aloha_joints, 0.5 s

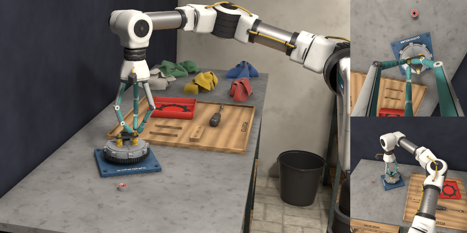R joints 113 16 -101 66 -74 91 -114, 637 6 112, 0 0 -100, 95 -31 0, 16, tips 0 -14 200, 13 7 199, -12 7 199. Torso joints 258. Base. Camera 274 1241 609, 18 -92 -34, -98 -20 2
[1.968, 0.283, -1.758, 1.149, -1.291, 1.584, -1.989, 0.09, 0.000, -0.014, 0.200, 0.013, 0.007, 0.199, -0.012, 0.007, 0.199, 0.258, 0.000, 0.000, 0.000]

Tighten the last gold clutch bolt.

[1.920, 0.291, -1.685, 1.151, -1.355, 1.615, -2.974, 0.09, 0.000, -0.014, 0.199, 0.012, 0.007, 0.199, -0.012, 0.008, 0.200, 0.258, 0.000, 0.000, 0.000]
